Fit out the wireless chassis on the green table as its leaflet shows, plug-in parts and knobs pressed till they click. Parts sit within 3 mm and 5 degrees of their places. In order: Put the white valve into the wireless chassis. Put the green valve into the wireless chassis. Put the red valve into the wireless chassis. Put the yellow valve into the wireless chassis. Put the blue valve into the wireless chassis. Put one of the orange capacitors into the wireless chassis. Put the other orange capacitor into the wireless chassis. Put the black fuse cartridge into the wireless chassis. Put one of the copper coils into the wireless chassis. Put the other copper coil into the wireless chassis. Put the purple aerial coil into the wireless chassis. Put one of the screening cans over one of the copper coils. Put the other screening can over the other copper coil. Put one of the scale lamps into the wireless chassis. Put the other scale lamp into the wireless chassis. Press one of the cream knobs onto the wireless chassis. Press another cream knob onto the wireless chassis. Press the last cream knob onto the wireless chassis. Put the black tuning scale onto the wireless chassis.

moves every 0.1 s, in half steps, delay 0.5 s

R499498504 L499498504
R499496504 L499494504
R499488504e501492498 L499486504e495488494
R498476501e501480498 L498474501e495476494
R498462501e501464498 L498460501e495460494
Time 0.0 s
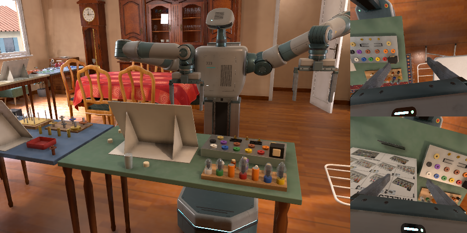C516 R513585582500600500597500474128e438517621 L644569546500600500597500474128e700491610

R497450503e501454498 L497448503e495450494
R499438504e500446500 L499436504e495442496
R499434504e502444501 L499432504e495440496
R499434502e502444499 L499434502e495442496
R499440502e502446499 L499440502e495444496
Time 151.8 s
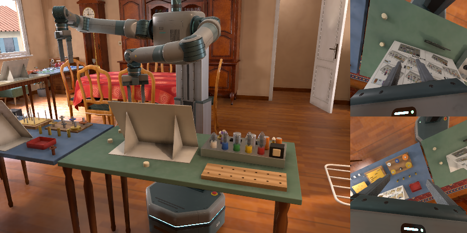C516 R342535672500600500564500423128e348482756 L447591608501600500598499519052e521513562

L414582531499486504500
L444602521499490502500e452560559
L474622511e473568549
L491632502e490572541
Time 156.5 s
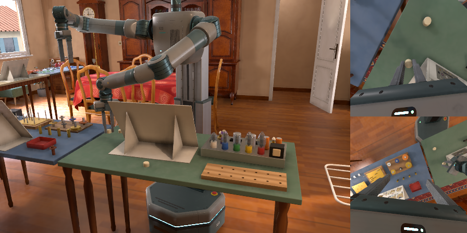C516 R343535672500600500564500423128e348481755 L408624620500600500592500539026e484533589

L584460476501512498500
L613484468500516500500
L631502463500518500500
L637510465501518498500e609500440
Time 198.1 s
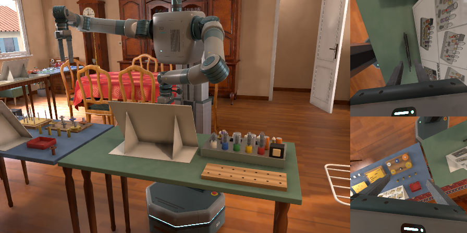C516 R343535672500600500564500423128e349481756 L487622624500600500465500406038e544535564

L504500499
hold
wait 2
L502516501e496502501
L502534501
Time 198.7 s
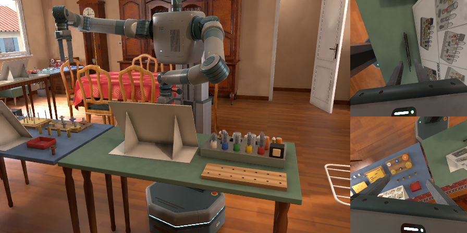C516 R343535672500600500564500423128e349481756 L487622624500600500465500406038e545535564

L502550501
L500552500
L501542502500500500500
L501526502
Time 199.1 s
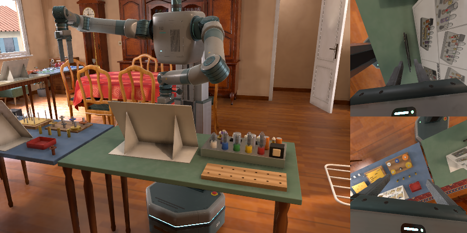C516 R343535672500600500564500423128e349481756 L487622623500600500465500406038e545535564

L502512501
hold
hold
hold
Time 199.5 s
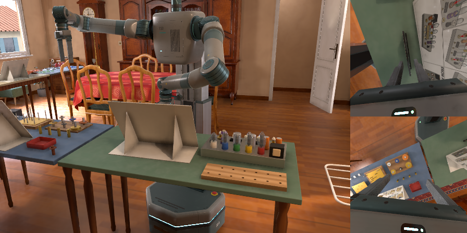C516 R343535672500600500564500423128e349481756 L487630623500600500465500406038e545538566

L502498501500500500462
hold
hold
hold
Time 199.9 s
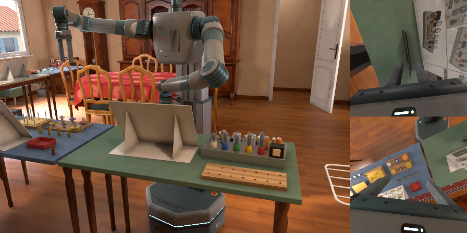C516 R343535672500600500564500423128e349481756 L487632623500600500465500406038e545540567

L504496501
L504476499
L508452494
L522428475
L538416455
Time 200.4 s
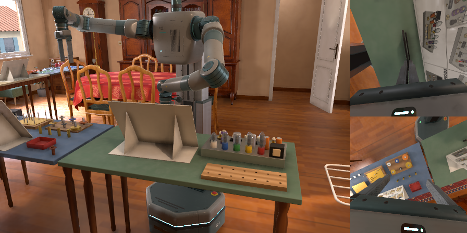C516 R343535672500600500564500423128e349481756 L487632623500600500465500406004e545540567

L558416436e582412468
L572422425
L584430420
L590438420
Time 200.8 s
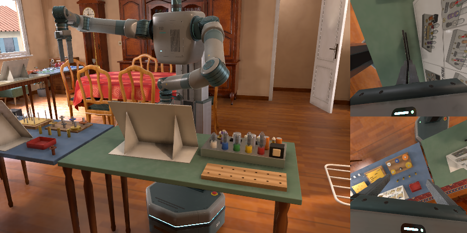C516 R343535672500600500564500423128e349481756 L487628623500600500465500406004e545539566

L597444424
L603450426
L609456432
L615462435
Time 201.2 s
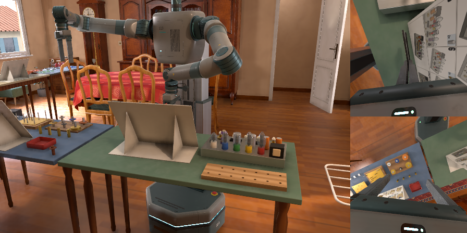C516 R343535672500600500564500423128e349480756 L496614612500600500465500406004e558526561

L619468443
L623472450
L628476460
L630482469498502499500
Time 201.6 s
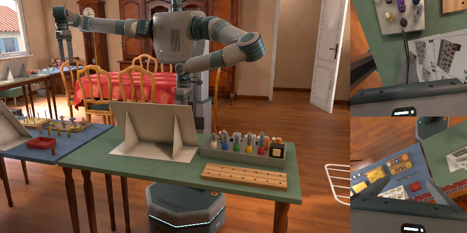C516 R343535672500600500564500423128e349481756 L513605599500600500465500406004e582513562

L631488478
L634498485
L634508491
L634520499e584478614
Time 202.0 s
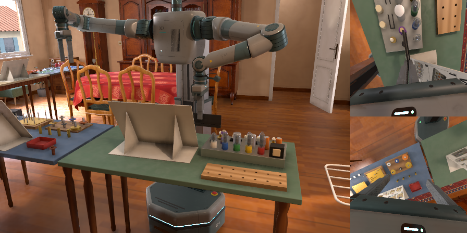C516 R343535672500600500564500423128e349480756 L533600589500600500465500406004e609504573

L624540505e565484598
L610556509e543490573
L579570508e516496532
L548574508e495504494
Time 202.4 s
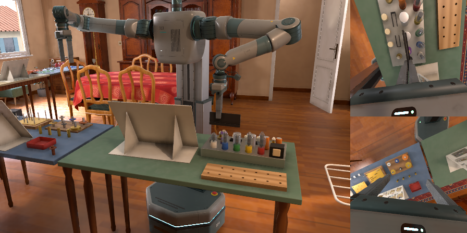C516 R343535672500600500564500423128e349480756 L555598585499600500464500407004e631498592

L522558504e486508477
L508538502e487508480
hold
hold
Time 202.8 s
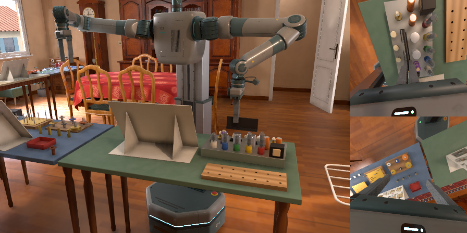C516 R343535672500600500564500423128e348481755 L575605585499600500464500407004e644494609

hold
hold
hold
hold
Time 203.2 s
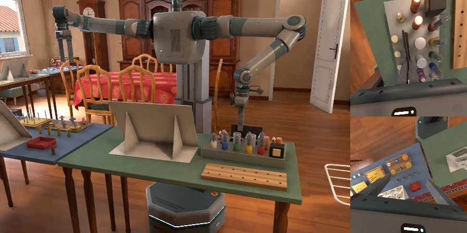C516 R343535671500600500564500423128e348481755 L579615585500600500464500407004e643495608

hold
L499500502
L499498504
L499498504
hold
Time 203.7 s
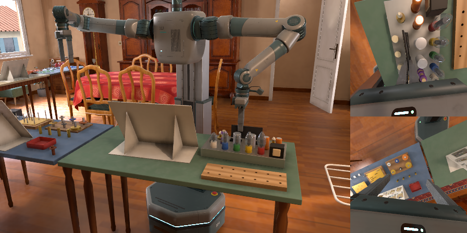C516 R343535672500600500564500423128e348481755 L580616586500600500464500407004e643495608

hold
L499504502500502500500
L499508504500504500500
L501510504
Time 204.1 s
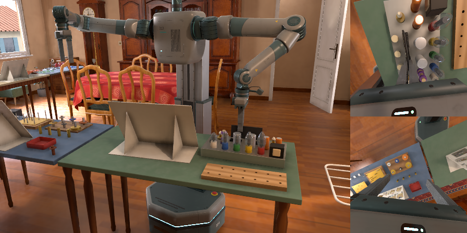C516 R343535672500600500564500423128e348481755 L579616586500600500464500407004e643495608

L501508502
hold
hold
hold
L501500502
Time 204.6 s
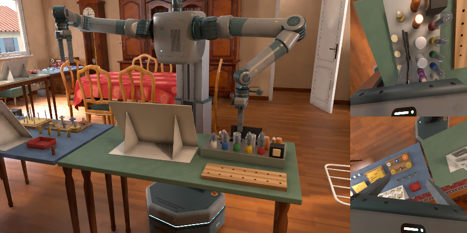C516 R343535672500600500564500423128e348481755 L579616586500600500463500407004e642496607

L502504501
L502510501
L502516501
L501518502
L501516502
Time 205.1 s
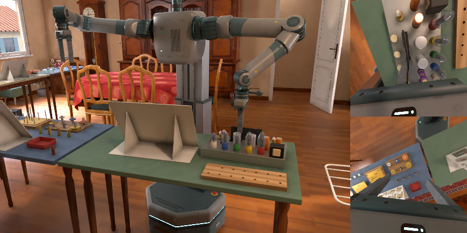C516 R343535672500600500564500423128e348481755 L579618586500600500462500407004e642496606

L501510502
hold
hold
L501502502500500500522
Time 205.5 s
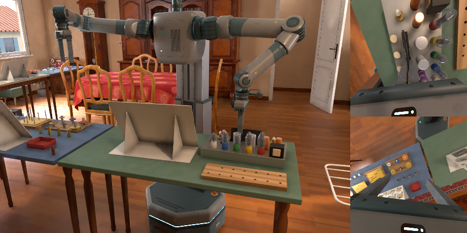C516 R343535672500600500564500423128e348481755 L579620586500600500463500407004e641496605

hold
hold
L500498500
hold
L499492502
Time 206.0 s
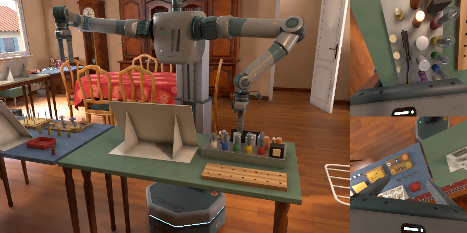C516 R343535672500600500564500423128e348481755 L579621586500600500462500407004e640497604

L501476502
L502454501
L507426492
L508404479
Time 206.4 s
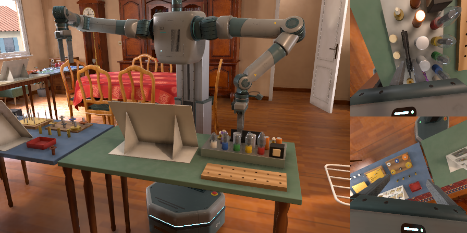C516 R343535672500600500564500423128e348481755 L579622586500600500462500407026e640497603

L514392467
L516388459
L521390450
L522392446
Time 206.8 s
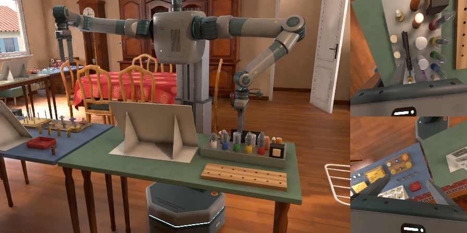C516 R343535671500600500564500423128e348481755 L579617586500600500462500407026e641496606

L521406448
L520424454
L514452467
L508478479
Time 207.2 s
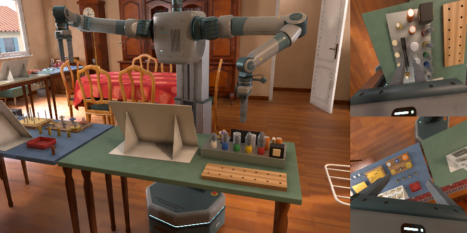C516 R343535672500600500564500423128e349481755 L582599580500600500463500407026e647492616

L505494491
hold
hold
hold
